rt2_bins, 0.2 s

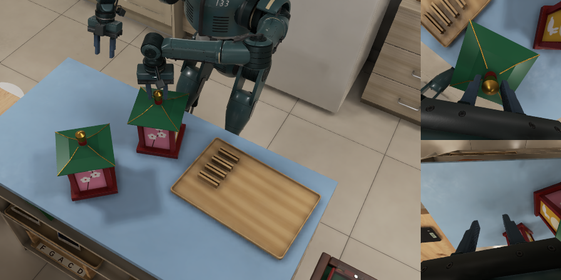R 386 -261 207, 33 9 -94, -24 97 0, 46. L 468 39 236, -1 1 -100, 57 -82 -1, 39. Base. Camera 1278 724 1355, -53 -31 -79, -54 84 3

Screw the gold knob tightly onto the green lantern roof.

0 128 128 128 128 128 128 148 128 128 128 128 128 133 165 128 128 128
